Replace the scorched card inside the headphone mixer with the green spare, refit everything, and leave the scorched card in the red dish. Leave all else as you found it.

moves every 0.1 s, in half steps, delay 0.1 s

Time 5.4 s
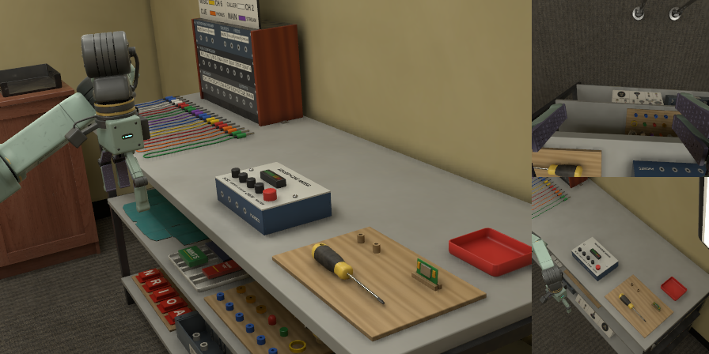C520 R438605515500600500450500586120e414575596

hold
R500494500
R500482500e500482500
R500466500e500466500
R500454500e500456500
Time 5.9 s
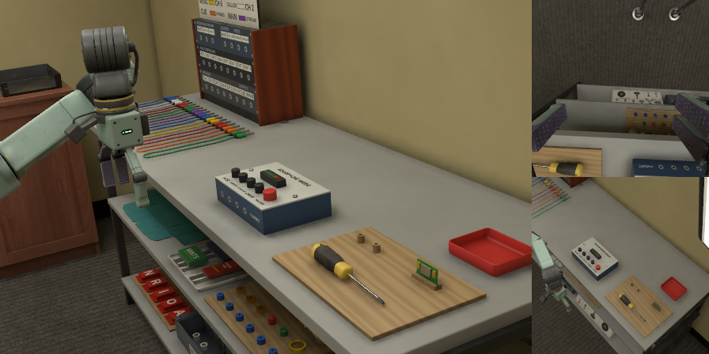C520 R438602515500600500450500586120e414574596

R500450500e500454498
R500452500e500454498
R500458500e500458500
R500458500e500458500
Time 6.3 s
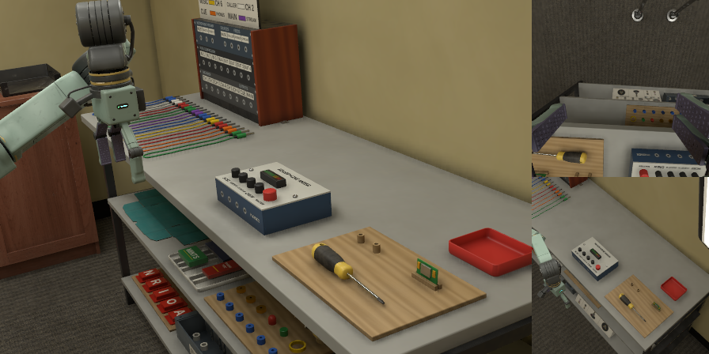C520 R437591515500600500450500586120e414564596

R500458500e500458500
R500468500e500462502
R500484500e501476504
hold
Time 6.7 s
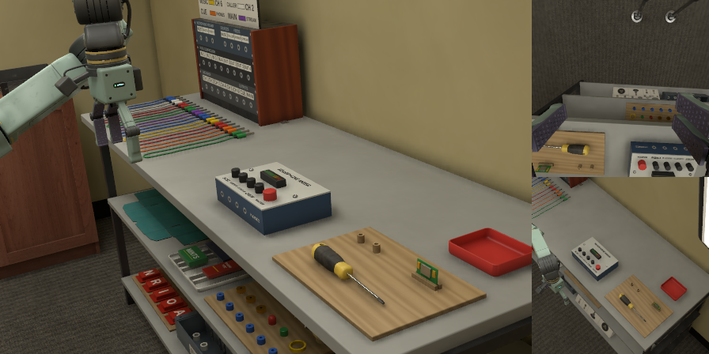C520 R437583515500600500450500586120e414554596

R500500500
hold
hold
hold
B503497500
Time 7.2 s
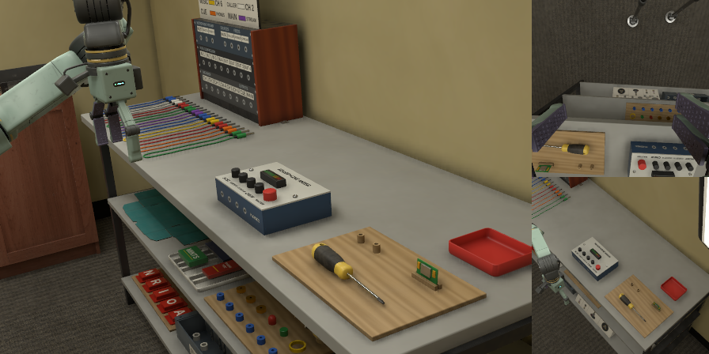C520 R437583515500600500450500586120e414554596

B509492500
B518484500
B526476500
B532470500
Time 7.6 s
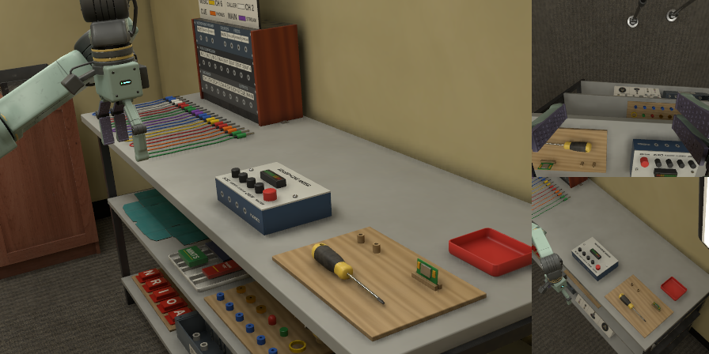C520 R444583514501600500450500586120e423554595

B537466500
B541463500
B542462499
B542462499
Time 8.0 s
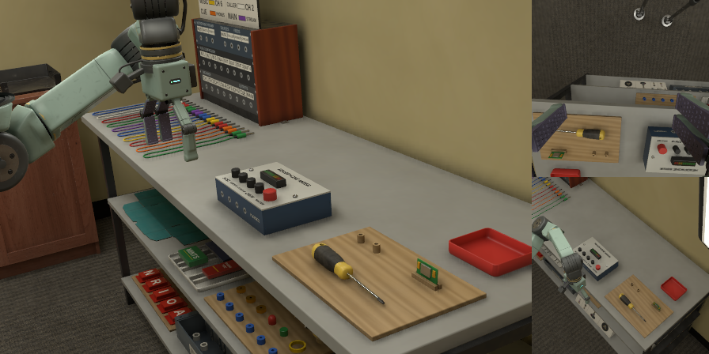C520 R466583509500600500450500586120e446554589

B540463500
B537465500
B531471500
B526477500
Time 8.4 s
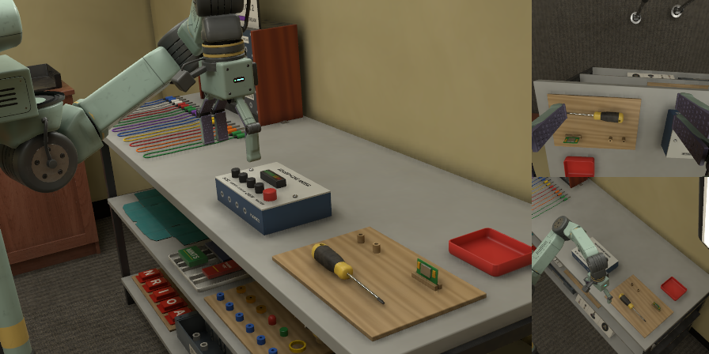C520 R489584504500600500450500587120e467554584

B518484500
B509491500
hold
hold
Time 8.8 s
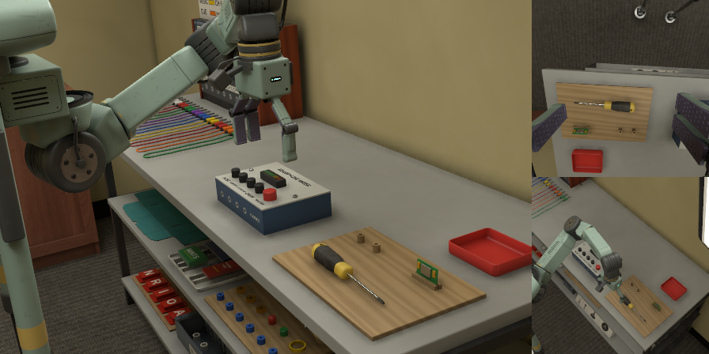C520 R498583502500600500450500587120e474554583

hold
hold
hold
hold
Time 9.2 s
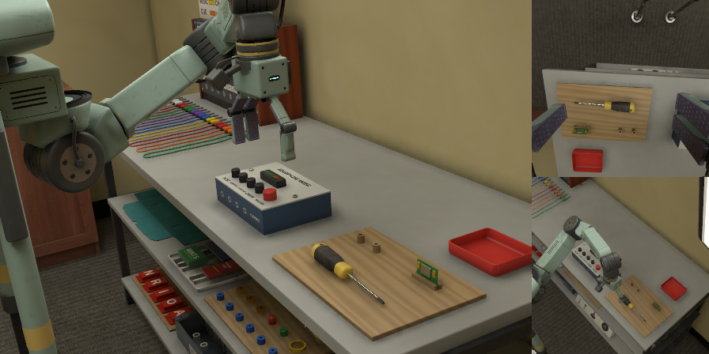C520 R497583502500600500450500587120e474554583

R500508516500490500460
R499516537500476500460
R498526562500462500460
R499534581500450500460
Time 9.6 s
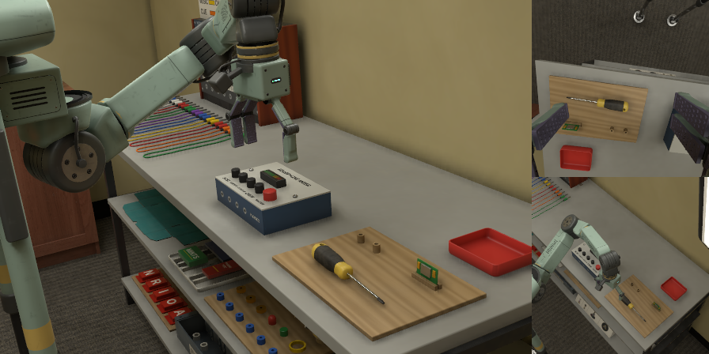C520 R497587509501600500436500577110e469555590

R499538591500444500460
R497540599500440502460
R497540599500438502460
R497542599500438500460
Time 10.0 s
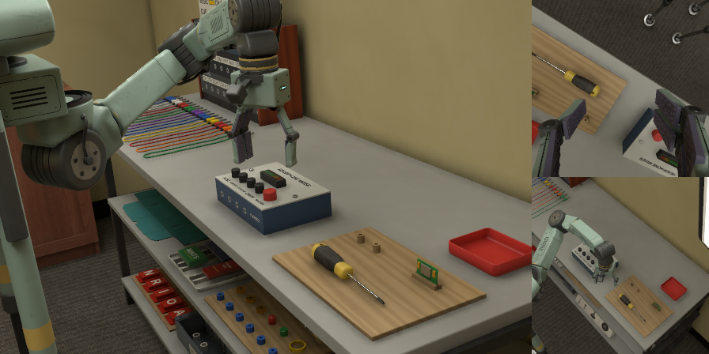C520 R496594527500600500412500548079e458558602

R497542599500438500500
R497540599500440500500
R498540597502440501500
R498540597502440501500
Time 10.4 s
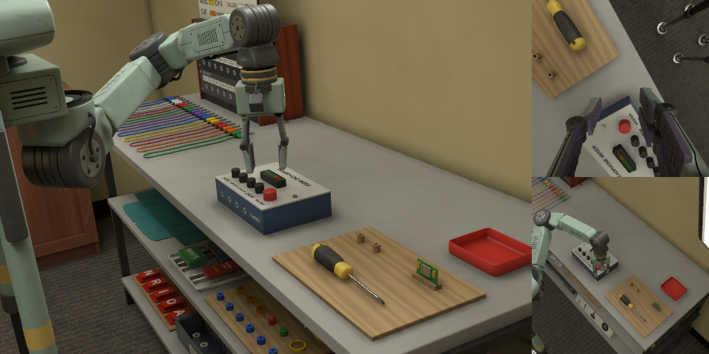C520 R495604551500600500400500497044e435564616

R497540593500442500500
R496536585500448500500
R497528566502458500500
R500516543502472500500
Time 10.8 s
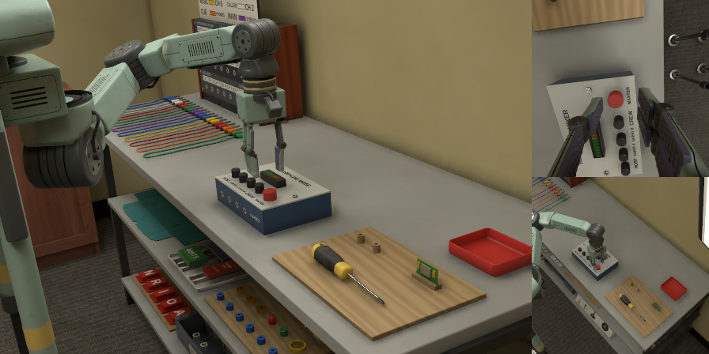C520 R494611568500600499407499462044e424567620

R501508520
R499502506500496500500
hold
hold
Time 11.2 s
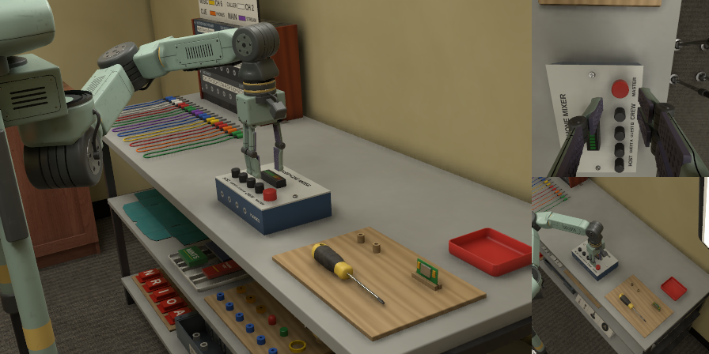C520 R494613572500600499411500454044e420568621

R501512498
R503526495
R505540495500502500500
R503546495
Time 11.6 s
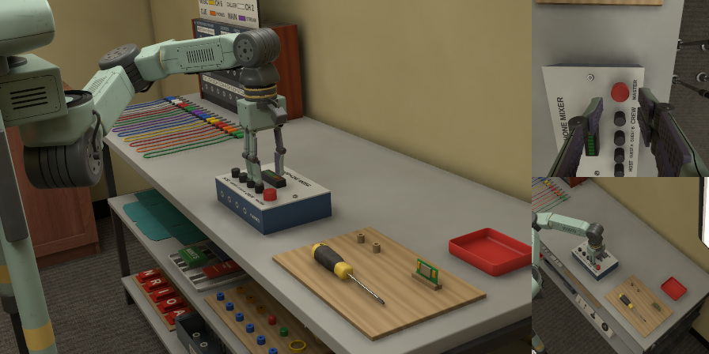C520 R495618571500600500411500454044e421570621

R501544496
R501536498
R500524500
R498514500
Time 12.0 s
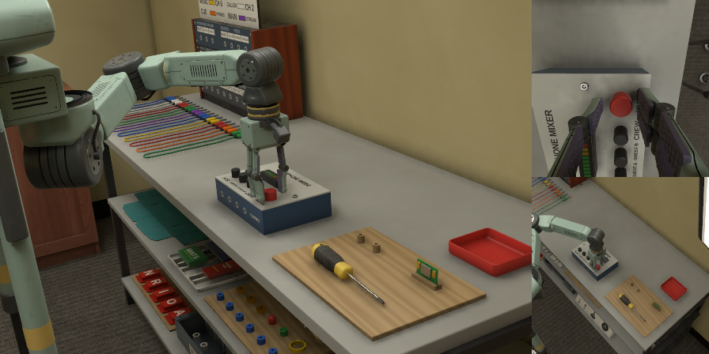C520 R495626571500600500411500455044e421574622

R500506500
hold
hold
R500500500502500500474
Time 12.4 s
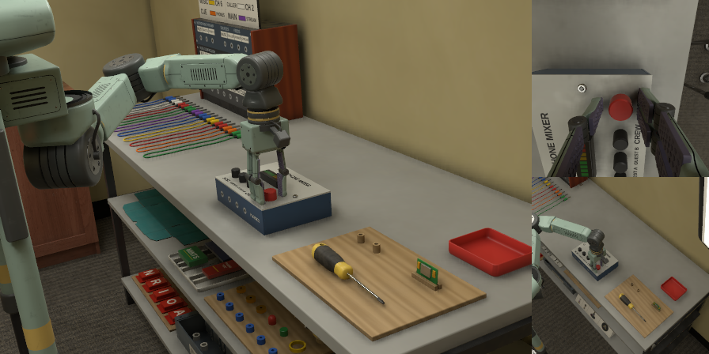C520 R495627571500600500411500455044e421574622

hold
R500500500500500500500
hold
hold
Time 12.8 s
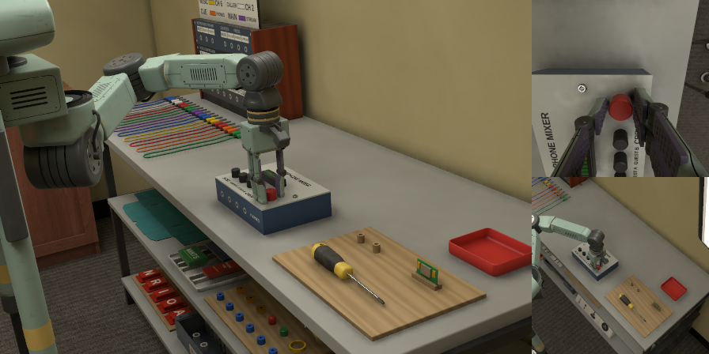C520 R495627571500600500411500455027e421574622

hold
hold
hold
hold
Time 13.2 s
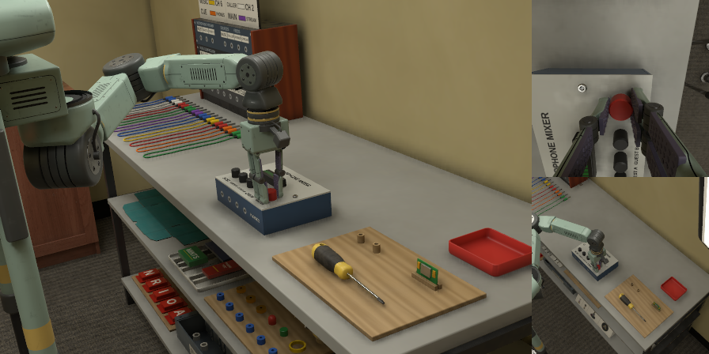C520 R495627571500600500411500455026e421574622

hold
R500498500510500506500
R501498498519500510500
R501496498524500513500
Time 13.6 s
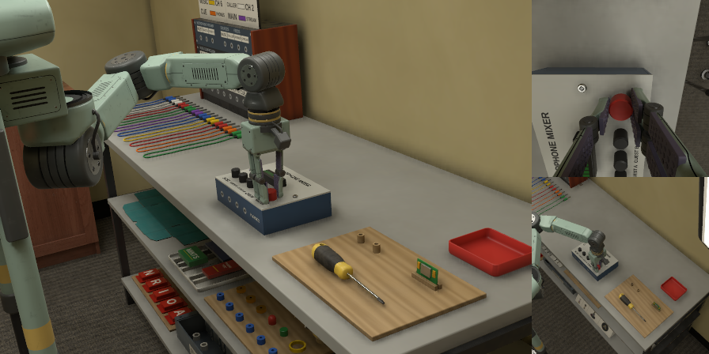C520 R495627571497600507411501455026e425571621

R501494498519500512500
R500494500504500501500
R499490502486500491500
R499486502477500489500
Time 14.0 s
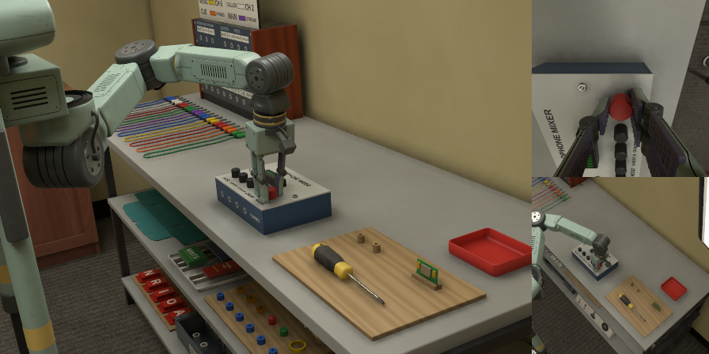C520 R495625571495599510411500455026e427568620

R499482502479500491500
R500476502488500495500
R500474500496500499500
R500482500
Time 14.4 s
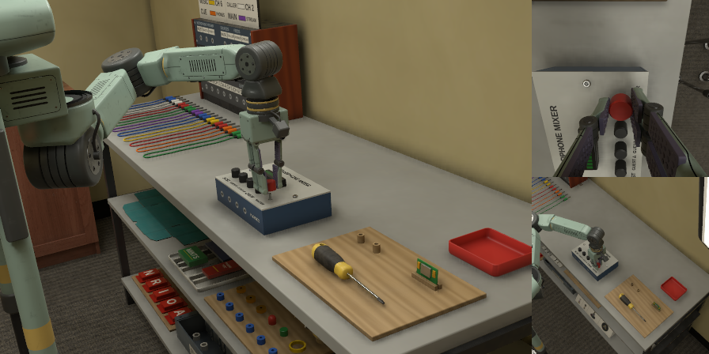C520 R495621571500600500411500455026e421571621

hold
hold
hold
R496486507
R491474521
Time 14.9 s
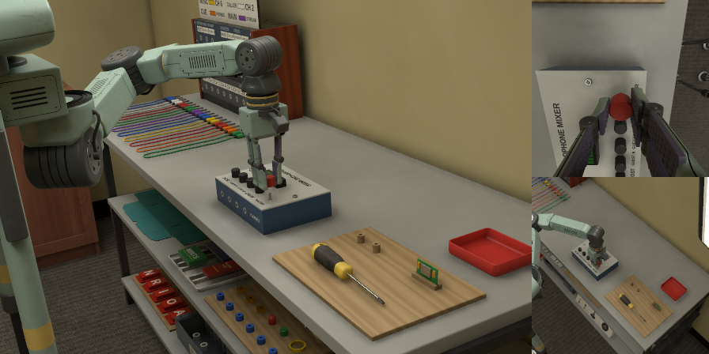C520 R495619571500600500411500455026e421570621

R477478549
R463490577e422498508
R454496593e406486502
R453498595e411494498
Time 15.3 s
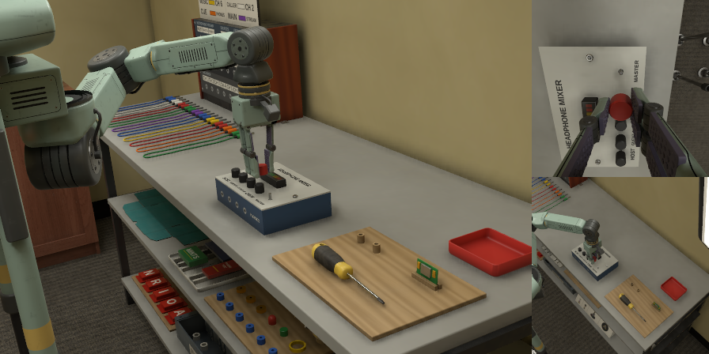C520 R490615581500600500411500455026e411569622

R453496597e417506497
R454496599e422498492
R455496595e426480485
R453498595e435488485
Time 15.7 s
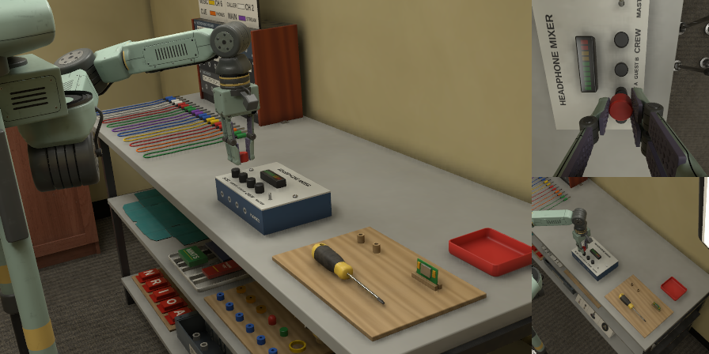C520 R478615605500600500411500455026e389567620

R455504595
R457516588
R472552556
R490586519
